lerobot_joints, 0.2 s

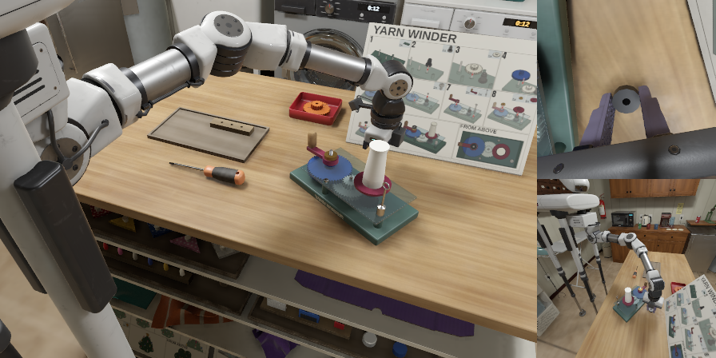R joints 10 95 118 56 70 70 -139, 780 -384 835, 0 0 -100, 98 -22 0, 29. Torso joints 670. Base. Camera -60 -451 1470, 71 29 -64, 37 -93 -1
{"j1.pos": 10.4, "j2.pos": 95.1, "j3.pos": 117.6, "j4.pos": 56.3, "j5.pos": 69.6, "j6.pos": 70.3, "j7.pos": -139.4, "grip.pos": 26, "t1.pos": 670.3, "forward.pos": 0.0, "left.pos": 0.0, "turn_left.pos": 0.0}

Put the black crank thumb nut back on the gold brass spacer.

{"j1.pos": 10.7, "j2.pos": 95.1, "j3.pos": 117.6, "j4.pos": 56.1, "j5.pos": 69.6, "j6.pos": 70.5, "j7.pos": -139.4, "grip.pos": 17, "t1.pos": 670.2, "forward.pos": 0.0, "left.pos": -0.1, "turn_left.pos": 0.0}
